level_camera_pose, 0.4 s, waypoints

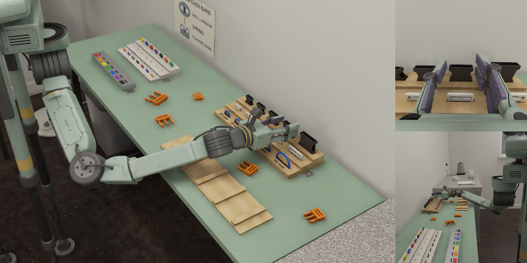R 262 827 1135, 84 12 53, 53 -1 -85, 54. Base. Camera 901, 0 60 80, 100 0 0
R566707534584512553553499415054 B500500500

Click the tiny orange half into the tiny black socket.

R563705532584513553553499415056
